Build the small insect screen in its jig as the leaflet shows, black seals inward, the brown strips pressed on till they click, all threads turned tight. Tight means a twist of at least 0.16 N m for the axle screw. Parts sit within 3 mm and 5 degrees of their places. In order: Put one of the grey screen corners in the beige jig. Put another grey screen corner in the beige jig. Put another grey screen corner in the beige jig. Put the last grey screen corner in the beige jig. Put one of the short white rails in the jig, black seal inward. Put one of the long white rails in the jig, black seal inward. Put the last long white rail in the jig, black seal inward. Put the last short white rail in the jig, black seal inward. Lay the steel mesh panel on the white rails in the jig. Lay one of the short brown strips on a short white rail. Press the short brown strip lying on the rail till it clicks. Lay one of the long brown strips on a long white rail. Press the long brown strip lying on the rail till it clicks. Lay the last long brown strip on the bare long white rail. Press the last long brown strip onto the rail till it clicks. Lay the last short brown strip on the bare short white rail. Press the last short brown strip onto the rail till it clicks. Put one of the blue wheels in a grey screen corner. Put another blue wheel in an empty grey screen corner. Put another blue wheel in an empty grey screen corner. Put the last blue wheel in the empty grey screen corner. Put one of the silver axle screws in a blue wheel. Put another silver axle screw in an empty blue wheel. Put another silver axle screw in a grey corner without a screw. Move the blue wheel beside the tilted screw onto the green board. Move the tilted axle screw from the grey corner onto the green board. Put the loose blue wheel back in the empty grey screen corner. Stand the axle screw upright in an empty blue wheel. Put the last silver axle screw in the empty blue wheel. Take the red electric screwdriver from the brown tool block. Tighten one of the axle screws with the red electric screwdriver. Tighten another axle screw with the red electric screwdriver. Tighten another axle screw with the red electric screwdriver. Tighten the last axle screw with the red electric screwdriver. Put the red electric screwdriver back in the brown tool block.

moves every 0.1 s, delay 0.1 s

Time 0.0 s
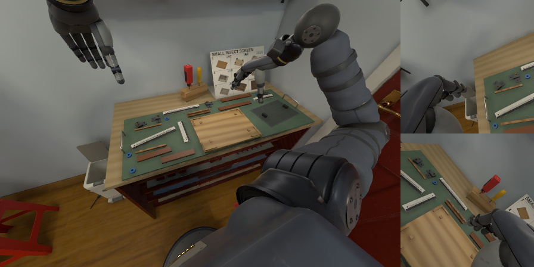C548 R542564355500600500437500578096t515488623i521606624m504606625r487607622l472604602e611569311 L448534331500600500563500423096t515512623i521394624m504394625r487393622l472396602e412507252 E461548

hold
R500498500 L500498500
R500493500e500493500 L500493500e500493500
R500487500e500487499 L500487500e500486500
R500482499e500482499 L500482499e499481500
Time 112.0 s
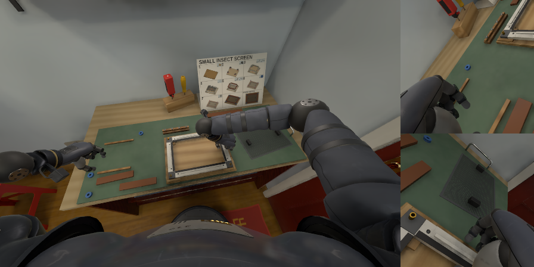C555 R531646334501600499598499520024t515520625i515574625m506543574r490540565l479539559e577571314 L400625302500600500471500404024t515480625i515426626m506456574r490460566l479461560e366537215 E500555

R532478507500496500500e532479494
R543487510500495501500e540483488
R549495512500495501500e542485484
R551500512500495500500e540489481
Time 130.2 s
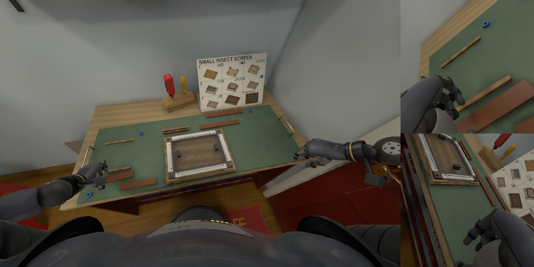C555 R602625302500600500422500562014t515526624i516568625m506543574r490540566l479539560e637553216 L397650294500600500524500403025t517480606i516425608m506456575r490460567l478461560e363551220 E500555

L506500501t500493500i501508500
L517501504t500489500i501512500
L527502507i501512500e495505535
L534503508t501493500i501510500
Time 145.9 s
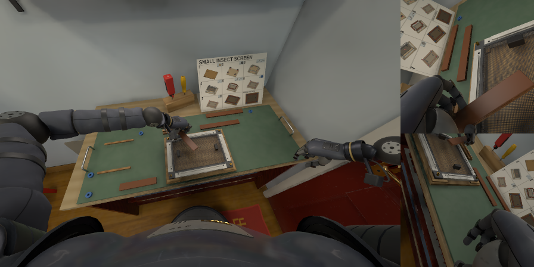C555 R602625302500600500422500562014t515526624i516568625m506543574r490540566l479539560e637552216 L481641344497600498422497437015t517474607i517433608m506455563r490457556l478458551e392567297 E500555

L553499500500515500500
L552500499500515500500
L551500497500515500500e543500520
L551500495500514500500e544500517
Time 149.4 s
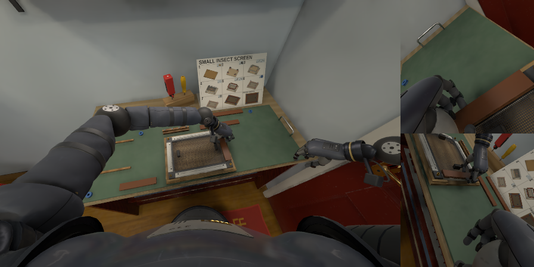C555 R602625302500600500422500562014t515526624i516568625m506543574r490540566l479539560e637553216 L529651340497600496402496482015t517474607i517433608m506455563r490457556l478458551e436577314 E500555

Lt500502500i500499500
Lt500503500i500497500
Lt500504500i500496500
hold
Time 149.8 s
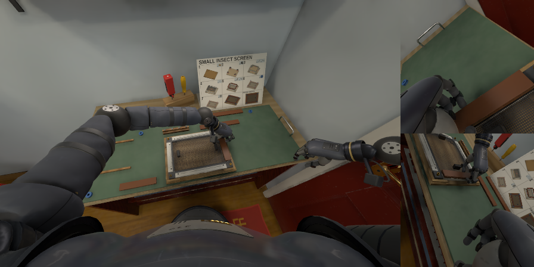C555 R602625302500600500422500562014t515526624i516568625m506543574r490540566l479539560e637553216 L529651340497600496402496482020t517477607i517430608m506455563r490457556l478458551e436577314 E500555

Li499498500m500501504r500502503l501502502
Lm500502507r500503504l500501503
L500498500t500499500m500502507r500502506l501502505
L500495500m500500506l500501504
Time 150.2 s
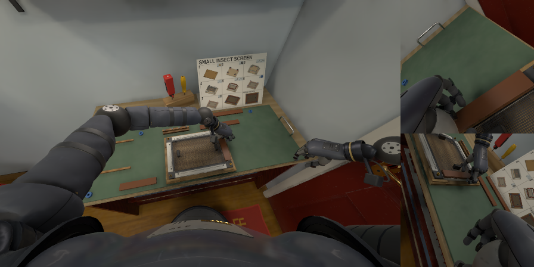C555 R602625302500600500422500562014t515526624i516568625m506543574r490540566l479539560e637553216 L529651340497600496402496482022t517479607i517429608m506456568r490459559l478459553e436577314 E500555

L503492497500500499500m500500505
L508492493501500498500r500500502l500500502e502493503
L513495489502499498500r500500502e506494503
L517499486503499498500r500500502l501500502
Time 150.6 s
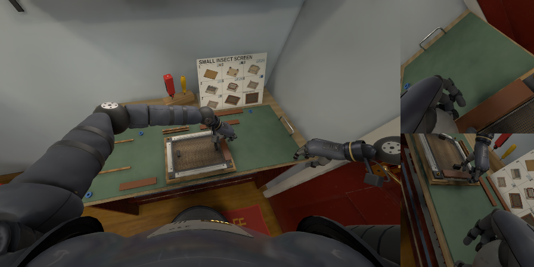C555 R602625302500600500422500562014t515526624i516568625m506543574r490540566l479539560e637553216 L533648338499600497402498481020t517478607i517428608m506457574r490460564l478460558e437575314 E500555

L515503487503499499500r500500502
L507506494
L501508499r500500501l500501501
L499510500
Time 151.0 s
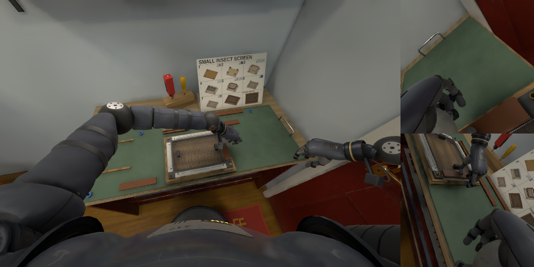C555 R602625302500600500422500562014t515526624i516568625m506543574r490540566l479539560e637553216 L537649335500600500402500480020t517478606i517428608m506457574r490460566l479460559e439575315 E500555

L499514500
L499517501
R501502502500500500500 L499518501t500502503
hold
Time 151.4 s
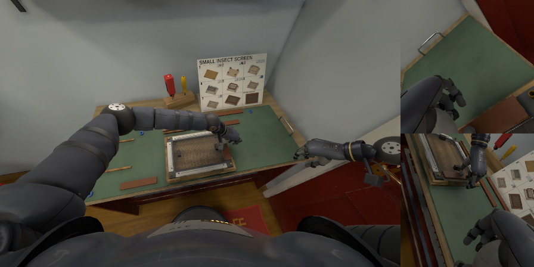C555 R603625303500600500422500562014t515526624i516568625m506543574r490540566l479539560e638553218 L538650335500600501402500480019t517477604i517428608m506457574r490460566l478461560e441577315 E500555

hold
Lt500503504
hold
Rt500499501i499501501 Lt500503505
Rt500491502i499511502
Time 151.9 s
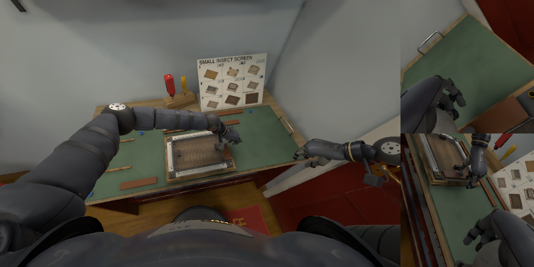C555 R602625303500600500422500562015t515526624i515569626m506543574r490540566l479539560e638553218 L538650335499600501402499480020t516478605i517428608m506457574r490460566l478461560e441576315 E500555

Rt500478502i499524502 L499518501t500503505
Rt500468499i500531498
Rt500471497i501525496 Lt500503506
hold
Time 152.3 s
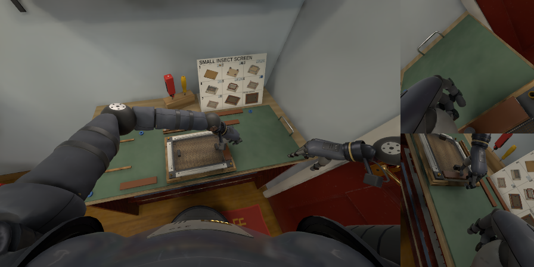C555 R602625303500600500422500562060t515495625i515599626m506544574r490540566l479539560e638553218 L538650336499600501402499480021t516478605i517428608m506457574r490460566l478461560e441576316 E500555

hold
L498518501
hold
R499501505t500508501i500496501 L498516501t501505506i500497500
R489504516500503500500t500515501i500489502 L498507501t501506506
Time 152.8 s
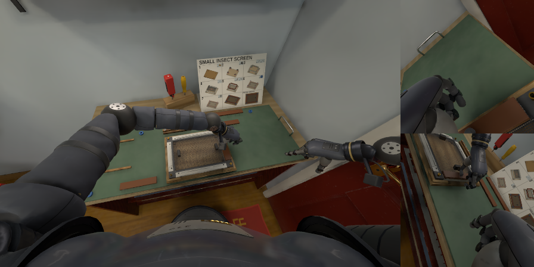C555 R602625303500600500422500562071t515488623i515605624m506544574r490540566l479539560e638553218 L538650335499600501402499480021t516479605i517428608m506457574r490460566l478461560e441576315 E500555

R477508528500507500500t500515498i500488501 L496496500499502498500
R469509535500509500500t500512493i500487495 L486485497499506498500
R466507537500509500500t501512485i500489490 L475476491500510498500t501505502e470484501
R463506535500509500500t501510485i501487483 L463478484500514499500t500499497e462484498
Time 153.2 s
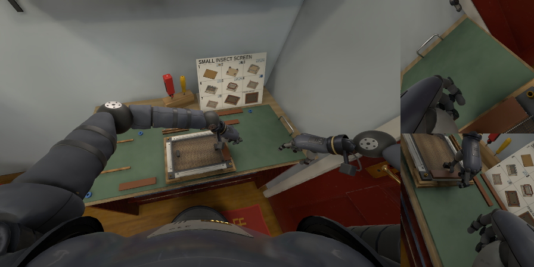C555 R591628314500600500428500570043t515507620i515588623m506544574r490540566l479539560e639552233 L533645333499600500401499486028t517484611i517426608m506457574r490460566l478461560e433572314 E500555

R464507534501510500500t501510489i501489487 L454488479500517500500t500497496e457492493
R466509536501510500500t500505495i500497492 L452494478499518500500t499496496e456496489
R467509537500510500500i500497498 L452496478499518500500
R466509536500510500500t500503499i500499499l500500499 L451495479499518500500
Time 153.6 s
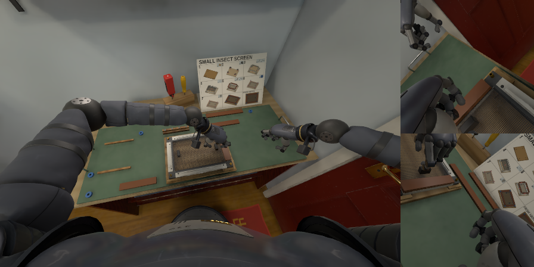C555 R576632330500600500439500579026t516518606i516577607m506544574r490540566l479539560e637554257 L514640324500600500401500511025t517481607i517426608m506457574r490460566l478461560e414569310 E500555

R466509536501511500500t500505499i500496499m500500498r500500498l500500498 L450495478499518500500
R466508535501511500500t500500501i500499500m500499500r500499500l500500499 L450495477500518500500e463496480
R466508535500510500500t500501500i500497500m500500499r500500499 L451495477499518500500e465494479
R466508536500510500500t500498501i500501501m500500501r500500501l500500501 L451495478499518501500e466494477
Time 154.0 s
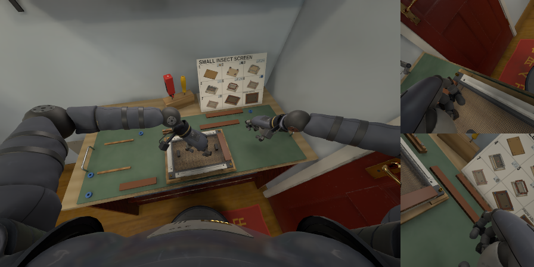C555 R563635344500600500450500587022t516522606i517574607m506543573r490540565l479539559e631557273 L496638316501600501406500534025t516481606i517426608m506457574r490460566l478461560e401569304 E500555

R466509536501510500500 L451496478499518501500e468493476
R466508536501510500500 L451495478499518501500
R467509535500510500500t500499500e464512536 L451495478499518500500
R468511535500509500500e462511533 L451495478499518500500
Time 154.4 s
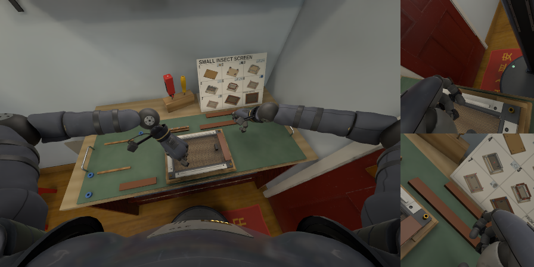C555 R546639362500600499466501594024t516520607i517575608m506543574r490540566l478539559e613564295 L472635305500600500420500560025t516481606i517426608m506457574r490460566l478461560e384565290 E500555

R469515532501509500500e462513528 L450495478499518501500
R477522524501509500500 L451495478500518501500
R487525515501507500500 L453495478500517501500
R495516506 L458495481499515501500
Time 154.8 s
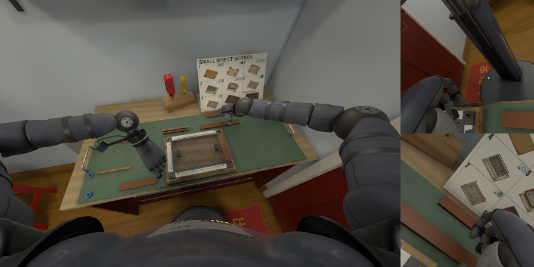C555 R534647374500600499478501598024t516519607i517575608m506543574r490540566l478539559e599571304 L450633295501600501439500579025t516481606i517426608m506457574r490460566l478461560e374561276 E500555

L466496484499513501500
L480498491
L493499497
R501501500 L499500500499501500500
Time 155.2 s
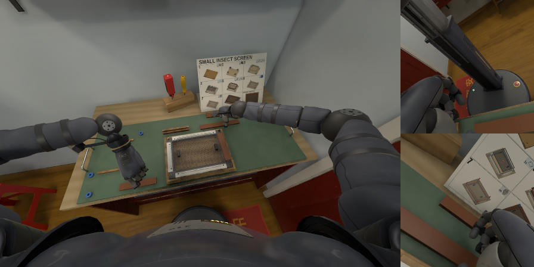C555 R533650375500600500480500598024t516519607i517575608m506543574r490540566l478539559e598572305 L438631290500600500451500587025t516481606i517426608m506457574r490460566l478461560e370559269 E500555

hold
hold
R501508500 L500500500
R501516500500501499500
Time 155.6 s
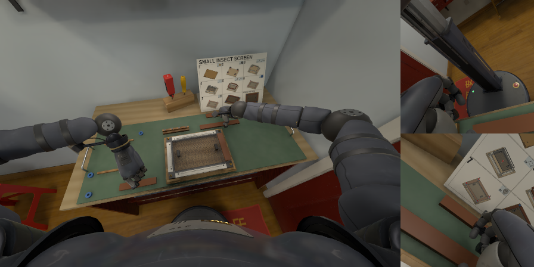C555 R533650375500600500480500598024t516519607i517575608m506543574r490540566l478539559e598573305 L438631290500600500452501588025t516481606i517426608m506457574r490460566l478461560e370560270 E500555

R500516500
R500512500500500500500
R500509500
R500506499
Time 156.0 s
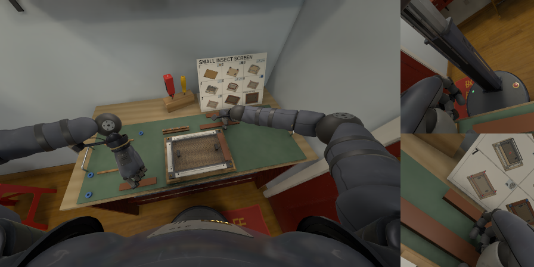C555 R534657375500600500480500598024t516519607i517575608m506543574r490540566l478539559e596576304 L438631290500600499452501588025t516481606i517426608m506457574r490460566l478461560e370560269 E500555

R500503500
hold
hold
hold
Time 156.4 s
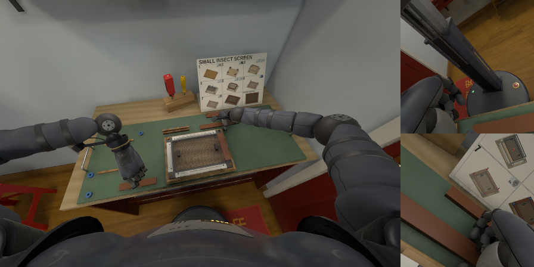C555 R533658375500600500480500598024t516519607i517575608m506543574r490540566l478539559e596577304 L438631290500600499452501588025t516481606i517426608m506457574r490460566l478461560e370560270 E500555

Rt500504500i500495500
hold
Ri501495500
Ri501495500
Rt501502500i501495500
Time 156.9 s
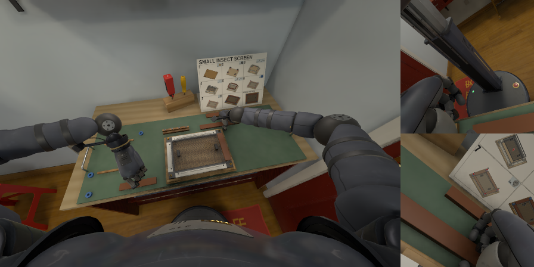C555 R533658375500600500480500598018t516523607i517569608m506543574r490540566l478539559e596577304 L438631290500600499452501588025t516481606i517426608m506457574r490460566l478461560e370560270 E500555

Rt501503500i500495500
Rt500499500i500499500
Rt500501499i500498499m500500499r500500499l501500499
Rt500504498i501496497m500500497r500500497l501500497
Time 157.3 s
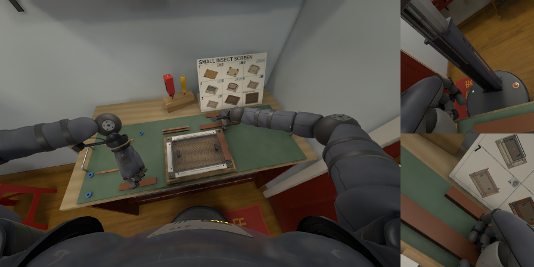C555 R533658375500600500480500598016t517523607i517566608m506543574r490540566l478539559e596577304 L438631290500600500452501588025t516481606i517426608m506457574r490460566l478461560e370560270 E500555

Rt500506498i501495497
Ri501495498m500500497r500500497l501500497 L500506500501503500500
Rt500506498i501493498m500500497r500500497l501500498 L500518500501509500500e506505511
R500496500m500500497l500500498 L500527500500513501500e510508518
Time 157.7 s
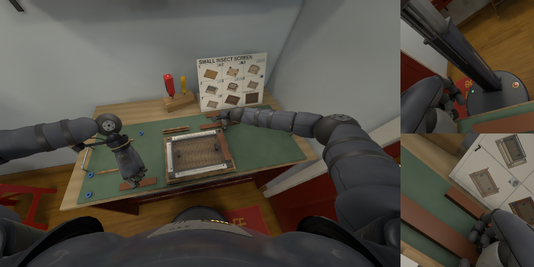C555 R533658375500600500480500598014t517525606i518566607m506543570r490540562l479539556e596577304 L438633290500600500455500589025t516481606i517426608m506457574r490460566l478461560e371561272 E500555

R500489500t500505498m500500497r500500497l500500498 L501529500500514500500e512510519
R499480499 L501528500500513500500
R496473497i501492497m500500497r500501497l500501498 L500526500500513500500
R488471492e502484504 L500520499500510500500
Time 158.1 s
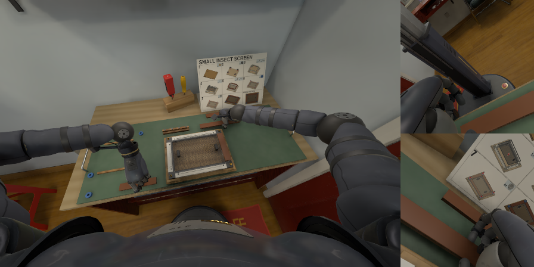C555 R533652375500600500481500598014t517526607i517566608m506543567r490540559l479539554e598573304 L438646290500600500474500597025t516481606i517426608m506457574r490460566l478461560e376566279 E500555

R476473484m500500497l500501498 L500509499
R465480477m500501498r500501499 L500502500500501500500
R459490473
R458497473e478505510
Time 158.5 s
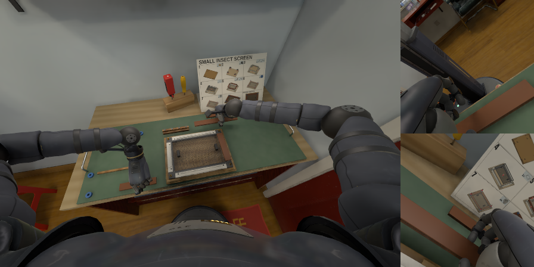C555 R521642367500600500480500598014t517526607i517566608m506544564r490541557l478541552e594571307 L438650290500600500481500598025t516481606i517426608m506457574r490460566l478461560e377567281 E500555

R458499473m500501499r499501499l500501499e476505510 L500499500
R460500473e474507509
R462503475e474510507
R470508480e477510505 L500500499
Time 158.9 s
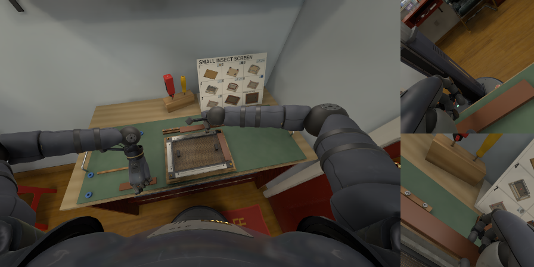C555 R505641356500600500480500598015t517526607i517566608m506545563r490542556l478541551e586573310 L438650290500600500481500598025t516481606i517426608m506457574r490460566l478461560e377567280 E500555

R482515488
R492515495
R498509497
hold
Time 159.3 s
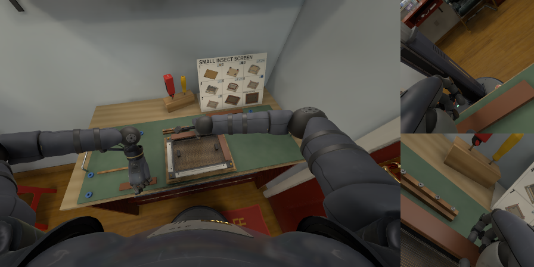C555 R496647350500600500480500598015t517526607i517566608m506545563r490542556l478542551e578578311 L438650290500600500481500598025t516481606i517426608m506457574r490460566l478461560e377567280 E500555

hold
hold
R500502501
R501505501
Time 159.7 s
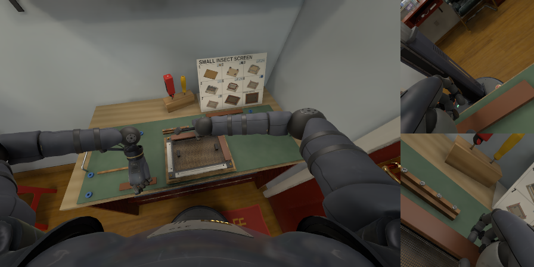C555 R496648350500600500480500598015t517526607i517566608m506545563r490542556l478542551e578578311 L438650290500600500481500598025t516481606i517426608m506457574r490460566l478461560e377567280 E500555

R501505500501499500500
R500503500
R499502502
R499501504
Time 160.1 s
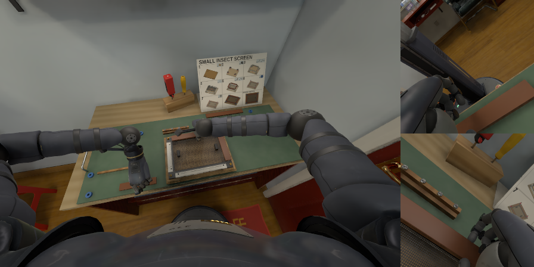C555 R496649351500600501480499598015t517526607i517566608m506545563r490542556l478542551e578579311 L438650290500600500481500598025t516481606i517426608m506457574r490460566l478461560e377567280 E500555

R500500502
R502501498
R503502497
R503502498499500501500
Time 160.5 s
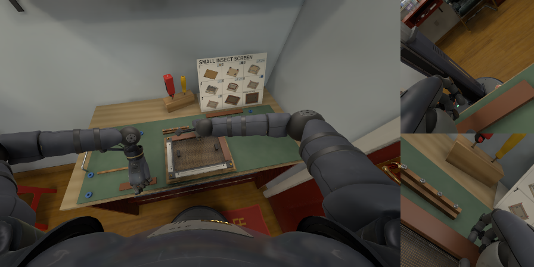C555 R497650351500600501480499598015t517526607i517566608m506545563r490542556l478542551e579579311 L438650290500600500481500598025t516481606i517426608m506457574r490460566l478461560e377567280 E500555

R501501501499500502500
R500501503
R500501501500500501500
R500501498
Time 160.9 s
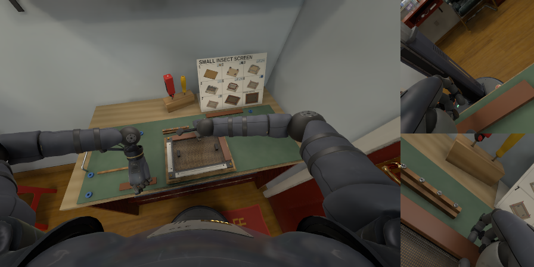C555 R497650351499600500479500598015t517526607i517566608m506545563r490542556l478542551e579580310 L438650290500600500481500598025t516481606i517426608m506457574r490460566l478461560e377567281 E500555

R500501499500500501500
R499500501
hold
hold
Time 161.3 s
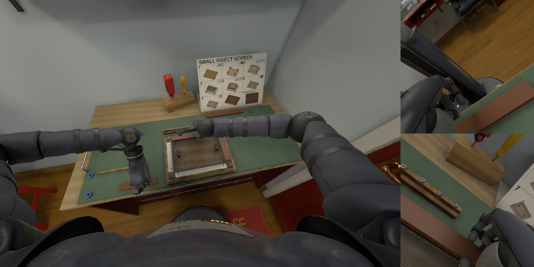C555 R497651351497600500479499598015t517526607i517566608m506545563r490542556l478542551e580580310 L438650290500600500481500598025t516481606i517426608m506457574r490460566l478461560e377567280 E500555

R500500499
Rt499505498r500501499
hold
hold
Rt500502499i501496498
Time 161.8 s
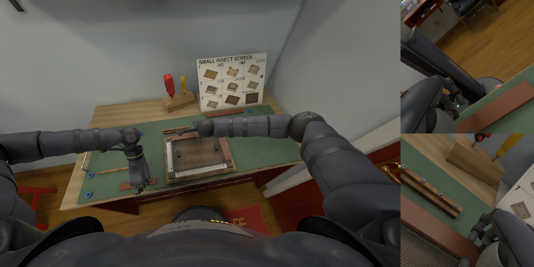C555 R497651351498600500480499598015t517525607i517567608m506545563r490542556l478542551e580580310 L438650290500600500481500598025t516481606i517426608m506457574r490460566l478461560e377567280 E500555

Rt501500500i500499500r500499500
Rt500498500i500501500
Rt500497500i500503500
Rt499496500i499504500
Rt499496500
Rt500499500i500503500m500499504r500500503l501498502
Rm500498507r500499503l501498505
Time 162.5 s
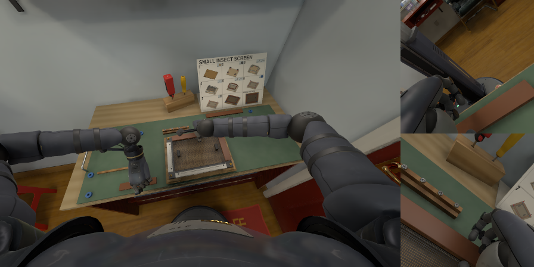C555 R497651351497600500479499598022t516521607i517571608m506545563r490542556l478542551e580580310 L438650290500600500481500598025t516481606i517426608m506457574r490460566l478461560e377567280 E500555

R500498500i500501499m500498507r500499507l500499504
R500495500m500500506l500499503
R498493502m500500505r500500503l500500502
R495492506500501499500r500500502
